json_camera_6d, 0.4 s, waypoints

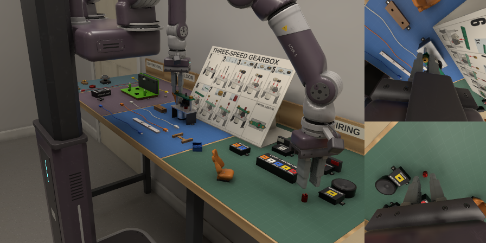R 295 138 773, -1 93 36, -97 8 -21, 23. L -19 -126 1295, 0 93 36, 98 7 -18, 14. Base. Camera 464, 1 -93 -36
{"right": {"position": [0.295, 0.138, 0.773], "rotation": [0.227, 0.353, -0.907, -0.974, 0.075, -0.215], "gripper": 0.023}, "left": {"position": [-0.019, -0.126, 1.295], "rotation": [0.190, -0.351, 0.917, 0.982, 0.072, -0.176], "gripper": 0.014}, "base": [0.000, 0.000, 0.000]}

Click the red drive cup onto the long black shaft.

{"right": {"position": [0.296, 0.138, 0.773], "rotation": [0.212, 0.358, -0.909, -0.977, 0.067, -0.201], "gripper": 0.023}, "left": {"position": [-0.019, -0.127, 1.297], "rotation": [0.888, -0.169, 0.427, 0.459, 0.319, -0.829], "gripper": 0.000}, "base": [0.000, 0.000, 0.000]}
